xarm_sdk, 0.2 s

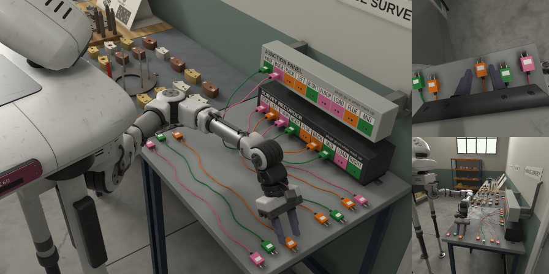R 568 -333 32, -7 -49 -87, -99 16 -1, 38. Base. Camera -122 -757 941, 54 58 -60, 73 -68 0
arm.set_servo_cartesian([567.7, -333.1, 31.9, -179.3, -30.0, -99.6])
arm.set_gripper_position(292)
base.move(0.0, 0.0, 0.0)

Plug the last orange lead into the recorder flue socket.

arm.set_servo_cartesian([567.7, -333.5, 18.9, -179.3, -30.0, -99.5])
